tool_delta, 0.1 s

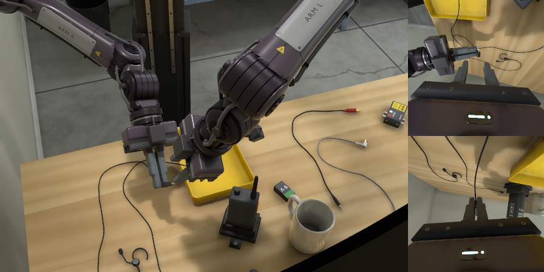R -78 770 555, 23 56 -80, 88 23 41, 4. L -37 685 527, -43 88 21, 18 31 -93, 33. Base. Camera 1668, 1 75 66, 100 -2 0

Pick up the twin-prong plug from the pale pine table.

R489509498507484493496 L500500500 B500500500
